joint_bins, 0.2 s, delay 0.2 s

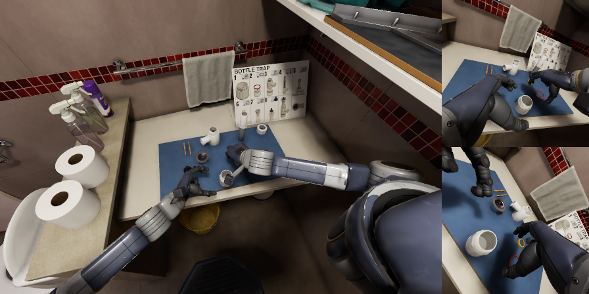R joints 62 60 -114 106 14 -55 47, 477 -181 896, 14 -19 -97, 93 36 7, 82, tips 15 -2 124, 24 95 126, 6 95 125, -10 41 64, -22 40 58. L joints 75 31 -128 106 -7 -26 103, 405 -49 934, 9 -84 -54, -99 -11 0, 80, tips 15 1 124, 23 -94 126, 6 -94 125, -10 -40 66, -21 -39 60. Torso joints 665. Base. Head -14 52. Camera 106 -19 1519, 59 -15 -79, -24 -97 0

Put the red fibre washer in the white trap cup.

128 117 145 105 136 122 146 218 128 128 128 128 128 128 128 128 128 128 127 129 128 128 128 136 117 124 116 113 133 134 213 128 128 128 128 128 128 128 128 128 128 128 128 128 128 128 128 128 128 128 128 128
